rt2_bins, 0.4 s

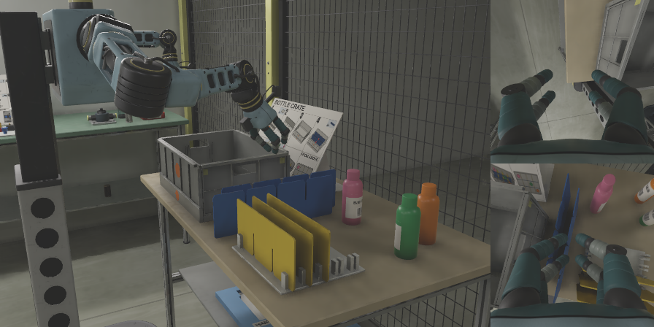R 458 -312 235, 55 13 -83, 21 -98 -2, 10, tips 19 -14 131, 19 12 130, -19 12 130, -19 -12 130. L 422 420 275, 0 -22 -97, 0 -97 22, 54, tips 19 35 131, 19 -35 131, -19 -35 131, -19 36 131. Base. Camera -139 -1371 525, 42 87 -27, 90 -44 -2

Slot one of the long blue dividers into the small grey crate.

0 133 141 110 119 176 105 220 128 128 128 128 128 128 128 128 128 128 128 128 128 128 128 128 128 128 130 128 128 128 128 128 128 128 128 128 128 128 128 128 128 128
